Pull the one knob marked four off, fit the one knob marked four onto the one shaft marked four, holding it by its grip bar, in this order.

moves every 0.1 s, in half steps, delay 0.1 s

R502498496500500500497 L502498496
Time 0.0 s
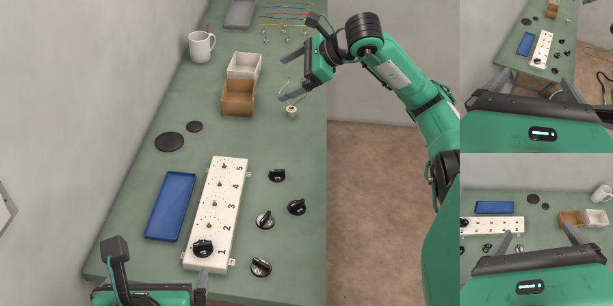C544 R526642457428564526512475596110e628672466 L471637325503562578600499497110e493661214

R503512493496498500500
R507536489491494501494
R507568484485488502500 L502498499
R504592476477482505490
R492602468471478506500
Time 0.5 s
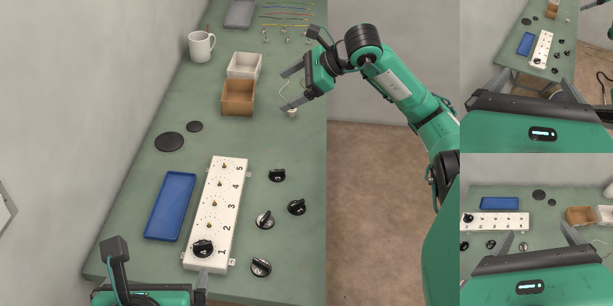C544 R527653454426565516506484598092e630681462 L471637325503563578600499497110e492661214

R476600461471476506491
R456582447472476503500e507540472
R437560433475478501493
R427536420480482498500
R427518411484486493495
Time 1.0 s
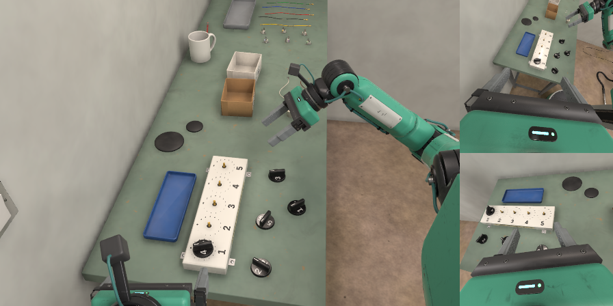C544 R513675439424563482485510598075e630695454 L471637325503563578600499497110e492661214

R428506406488488491500
R430500405489490490494
R440498415494492490500e432396558
R455496431496494490500e437408543
R466498446498496492500e430470515
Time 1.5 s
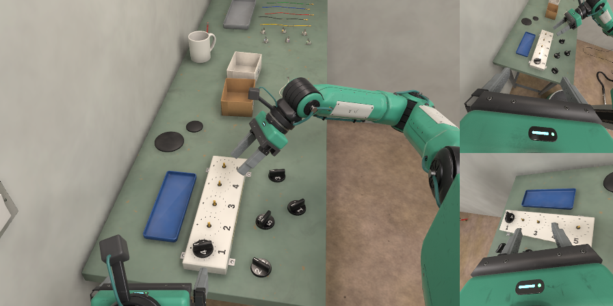C544 R497677418432567471478520596064e616678466 L471637325503563578600499497110e492661214

R467498447499496491495e407540487
R461500437503496486500e372578464
R456502429505496481500e354566454
R454506422509496473495e346538452
R456510417516496464500
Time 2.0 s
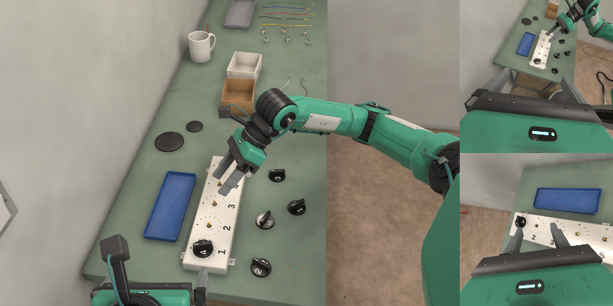C544 R485679401445578470478521595054e581685460 L471637325503563578600498497110e492661214

R460514419521498459496
R466516429526498454500e350460440
R476518442529498452496e372434449
R483520454529498452500e394426455
R492520468526498458500e419434461
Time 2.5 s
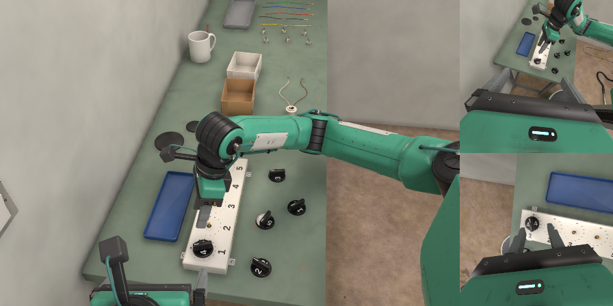C544 R477683385479597488482508598046e550678449 L471637325503563578600498497110e492661214

R496516482521500469500e445446473
R500510493512500481500e469464484
R502502499505500492500
R503500501501500497497
R502498499500500500497
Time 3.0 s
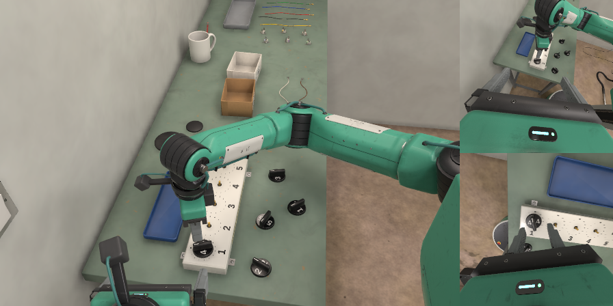C544 R476687381500600500483500598043e537666443 L471637325503562578600499497110e492661214

hold
R502498499
hold
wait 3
R504498500
hold
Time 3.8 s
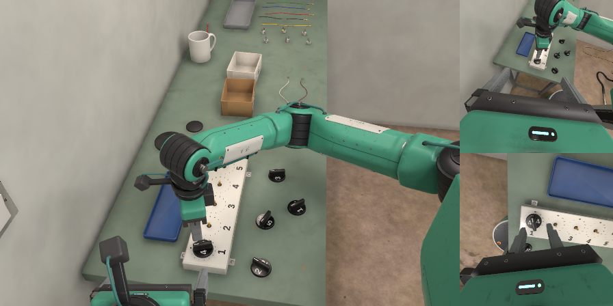C544 R476687381500600500482500598043e537666442 L471637325503562578600498497110e492661214

hold
hold
R507514496e504494507
R511532491498502501497e510492513
R513544490e512488516
R511548491498500501495e510490513
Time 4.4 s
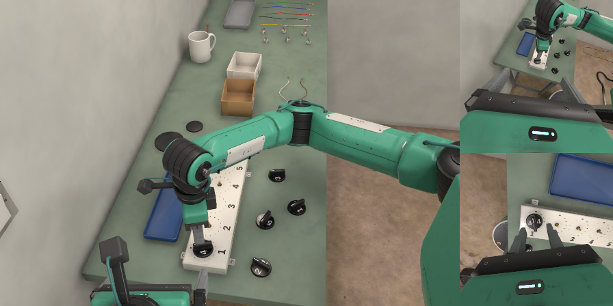C544 R477691380500600500483500599040e539664445 L471637325503562578600498497110e492661214

R509544495500500500500e506486510
R505536497500500500494e505486509
R502522499e503492505
R503512501
R503504501
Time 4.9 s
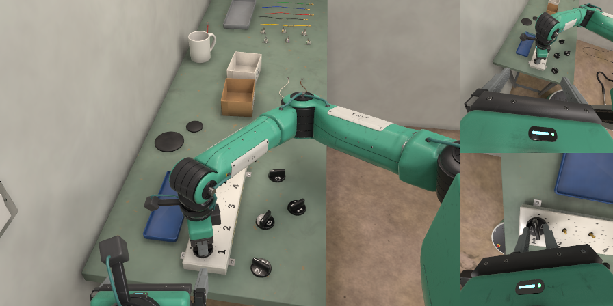C544 R478701379500600500483500599029e540662447 L471637325503562578600499497110e492661214

hold
hold
R502498499500500500471
hold
hold
hold
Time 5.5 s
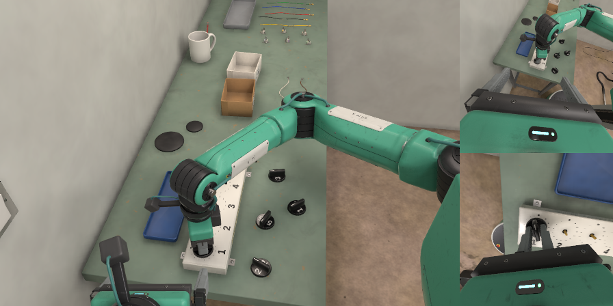C544 R478702379500600500483500599009e540662447 L471637325503562578600499497110e492661214

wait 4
R502492499
R502486499
R502478499
R502470499
R502462499
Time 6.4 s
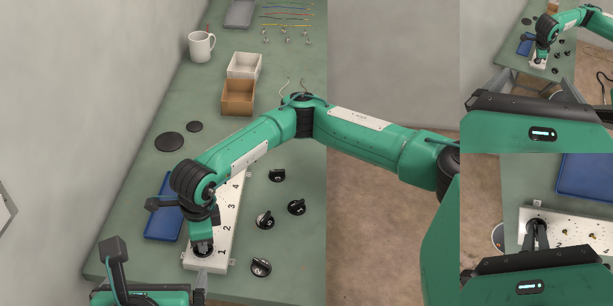C544 R478701379500600500483500599008e540662447 L471637325503563578600498497110e492661214

R504462502
R510474517
R520482540
R532488567
R543492589
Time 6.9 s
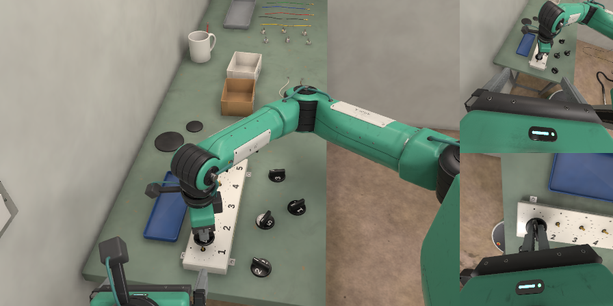C544 R481693385500600500483500599008e546658453 L471637324503562578600498497110e492661214

R548498597
R548502597
R547504595
R546504594
R546506594
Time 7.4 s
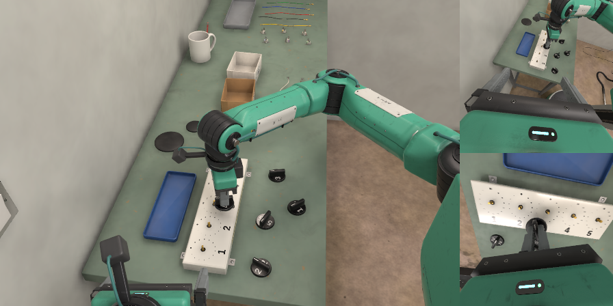C544 R492693408500600500483500599008e564656464 L471637325503562578600499497110e493661213

R545506592
R537506576
R525504553
R514500527
hold
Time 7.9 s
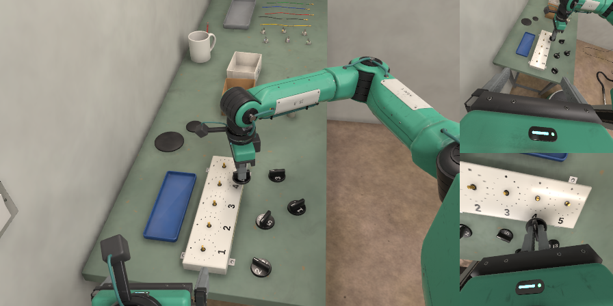C544 R502695429500600499483501599008e584653471 L472637325503563578600499497110e492661214

hold
hold
hold
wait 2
R501498494
hold
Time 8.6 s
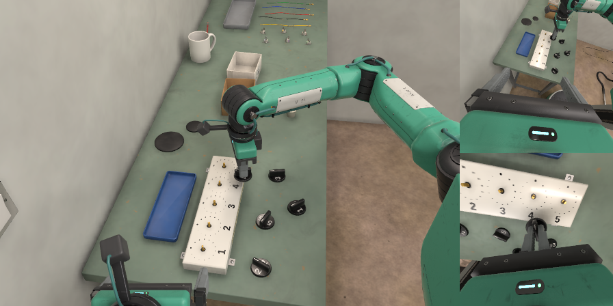C544 R502695430500600500483500599008e585653471 L471637325503563578600499497110e492661214

hold
R502496499
hold
R499498498501492502500
R493498497501474502500
R486498497500448500500
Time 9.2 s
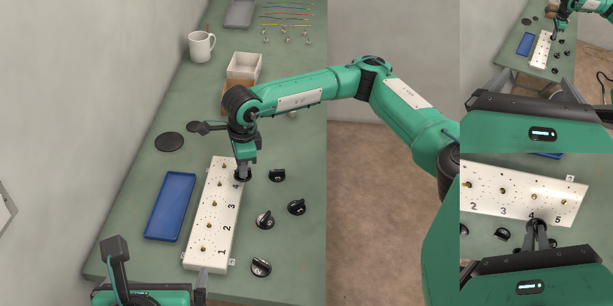C544 R502695430499600500479500598008e584653471 L471637325503563578600499497110e492661214

R476498496500420500500e472500493
R472498496500402500500
R471496495501396502500
R472498496501394502500
R475500497501394502500
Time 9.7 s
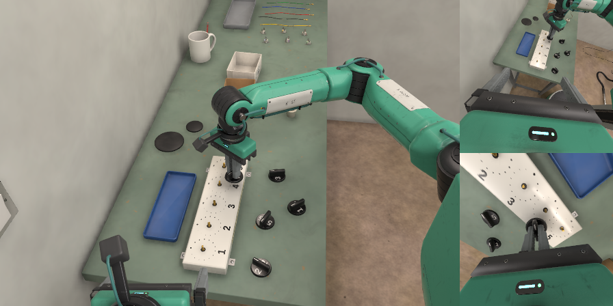C544 R495695429500600500415500553008e578653469 L471637325503563578600499497110e492661214

R476500496500394500500
R479500496500394500500
R481500495501392502500
R485502498501392502500e482496494
R489502497503394501500
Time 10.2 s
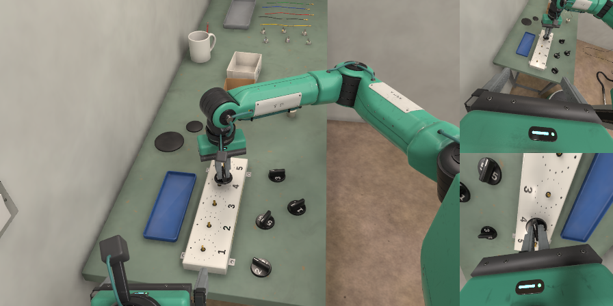C544 R489696429499600499409499459008e573654468 L471637325503563578600498497110e492661214

R492502498502396499500
R493504497500410500500
R497502499500436500500
R502500499500464500500
R503498498500484500500
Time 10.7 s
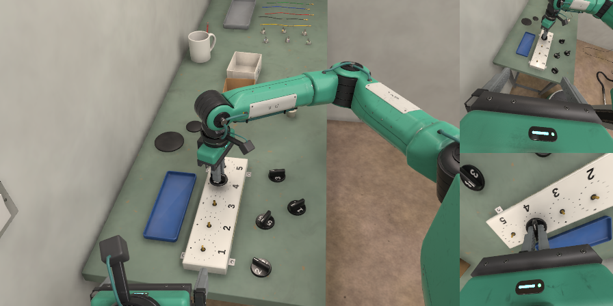C544 R487697429500600500462500407008e571654467 L471637325503563578600498497110e492661214

hold
hold
R502502499
R503504498
R503504498
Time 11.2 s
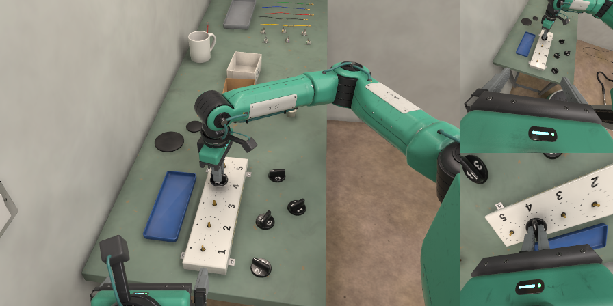C544 R487698429500600500466500406008e571654467 L471637325503563578600499497110e492661214

R502504499501498502500
R502506499
R502506499500500500500
R502510499
R502516499
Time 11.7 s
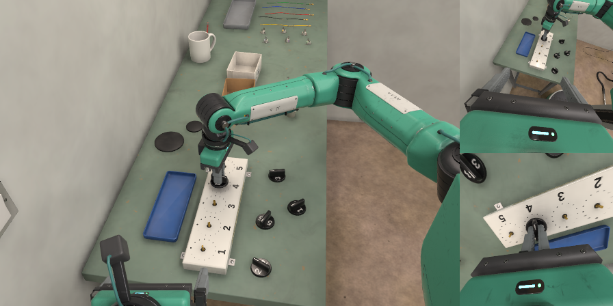C544 R487699429499600500467500406008e572654467 L471637325503563578600499497110e492661214

R502520499
R502522499
R502524499
R502526499
hold
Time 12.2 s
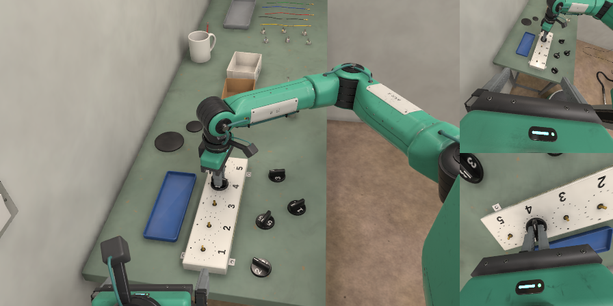C544 R487702429499600500466500406008e572655467 L472637324503562578600499497110e493661214

hold
hold
R502512499
R502504499
R502498499
R502492499
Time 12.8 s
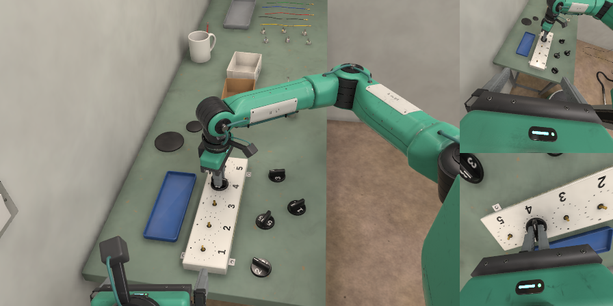C544 R487702429500600500466500406008e572655467 L471637325503563578600498497110e492661214

hold
hold
hold
hold
R501492497501500502523
hold
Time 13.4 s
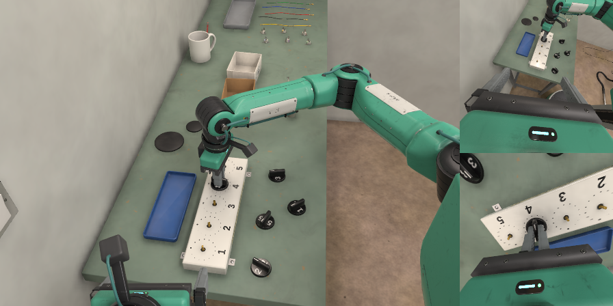C544 R487702429500600500466500406008e572655467 L471637325503563578600499497110e492661214

hold
R503498498
R503488498
R503468498
R505446497503500505519
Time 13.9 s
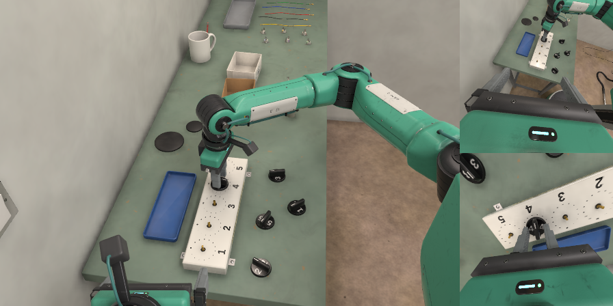C544 R487698429499600500466500406031e572654467 L471637325503563578600498497110e492661214

R510428494507500515500
R514424492511500526539
R516430492518500536500
R518442491520500544540
R520452490521500546530
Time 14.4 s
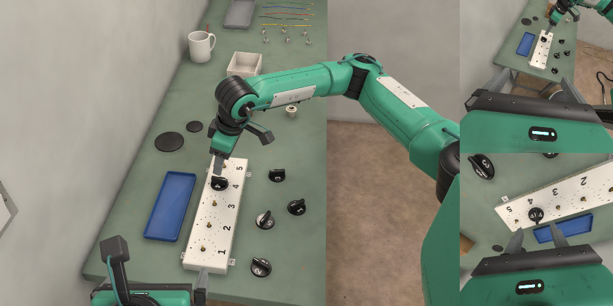C544 R490681427473596512466502406075e581649470 L471637325503562578600498497110e492661214

R521458489520500544528
R521462489520500544500
R521468489517500539507
R520476490513500529500
R513486494509500518500
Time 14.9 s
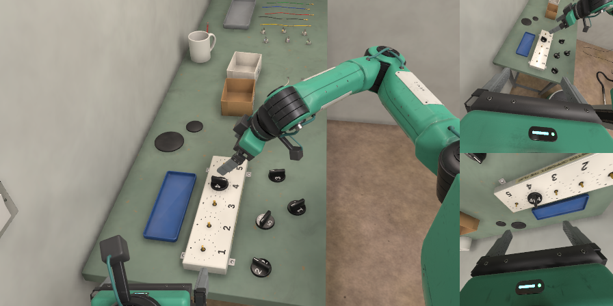C544 R495672425444578526465505407110e592647473 L471637325503562578600499497110e492661214

R505494497505500509500
hold
R501498497500500500500
hold
hold
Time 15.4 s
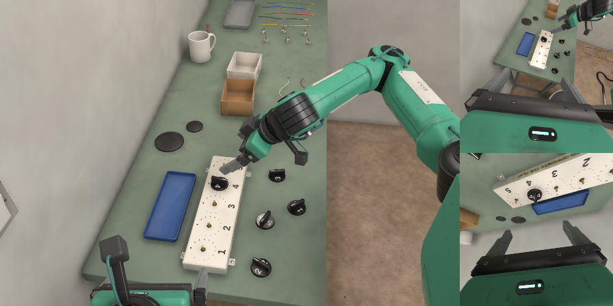C544 R496671424439574528464506407110e594647473 L471637325503563578600498497110e492661214

hold
hold
hold
hold
hold
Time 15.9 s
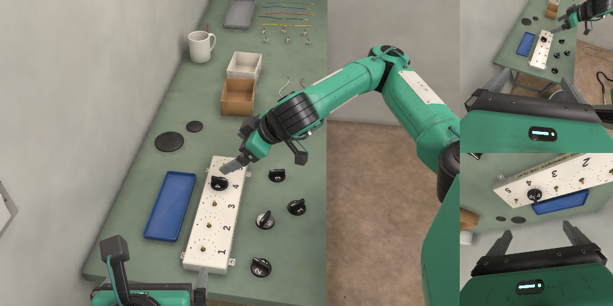C544 R496671424439574528464506407110e594647473 L471637325503563578600499497110e492661214

done
